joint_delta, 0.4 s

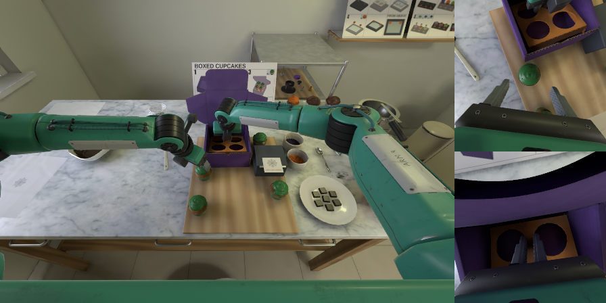R joints 82 10 -100 68 72 -68 62, 727 0 52, 28 0 -96, 2 -100 0, 13. L joints 88 41 -100 121 66 -69 55, 530 107 137, 30 -17 -94, -50 -87 0, 82. Torso joints 744. Base. Head 0 48. Camera 136 1 633, 67 0 -74, 0 -100 0

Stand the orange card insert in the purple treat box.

R491507485525449525542497 L500500500498501501499500 B500500500
